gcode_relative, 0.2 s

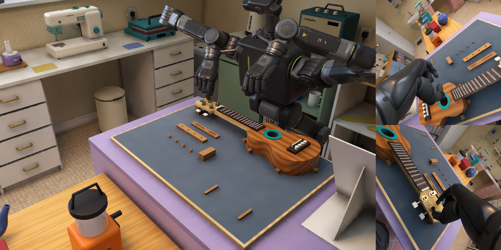R 399 -14 104, 0 0 -100, 88 47 0, 11, tips 15 29 124, 15 65 125, 6 43 74, -10 40 66, -21 39 60. L 434 235 203, 0 0 -100, -100 0 0, 10, tips 17 -29 106, 17 -65 108, 6 -43 74, -10 -40 66, -21 -39 59. Base. Camera 1245 870 686, -55 -66 -51, -77 64 -1

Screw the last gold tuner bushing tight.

T1 G91 G1 X-0.9 Y-0.1 Z-8.9 A0.0 B0.0 C0.0 S10.2
T1 M100 (index) -0.4 -1.9 -0.1
